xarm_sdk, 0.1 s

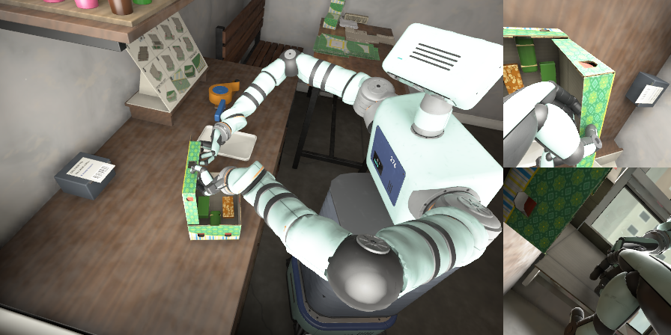R 666 -108 140, 93 35 -11, -35 94 4, 29, tips 13 11 90, 13 68 91, 5 36 62. L 646 17 204, 77 -63 7, -8 2 100, 0, tips 14 -31 91, 16 -40 91, 5 -38 53. Base. Camera 544 503 725, -8 -70 -71, -100 3 8
right.set_servo_cartesian([666.0, -108.0, 140.0, 159.3, 83.0, -180.0])
right.set_gripper_position(301)
right.move_thumb(12.6, 10.9, 90.4)
right.move_index(12.9, 67.8, 91.3)
right.move_middle(5.3, 36.3, 62.0)
left.set_servo_cartesian([645.5, 17.3, 204.2, 85.8, -1.9, 51.1])
left.set_gripper_position(0)
left.move_thumb(14.2, -30.6, 90.9)
left.move_index(16.3, -40.4, 91.3)
left.move_middle(5.4, -37.9, 53.1)
base.move(0.0, 0.0, 0.0)

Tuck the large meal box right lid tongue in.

right.set_servo_cartesian([668.1, -107.7, 140.5, 158.9, 82.9, -180.8])
right.set_gripper_position(302)
right.move_thumb(12.6, 10.6, 90.5)
right.move_index(13.2, 67.3, 90.9)
right.move_middle(5.3, 37.0, 61.9)
left.set_servo_cartesian([646.1, 17.9, 204.0, 85.7, -1.9, 51.1])
left.move_thumb(17.5, -51.6, 76.2)
left.move_index(21.5, -22.4, 74.3)
left.move_middle(5.3, -37.4, 53.3)
base.move(0.1, 0.0, 0.0)
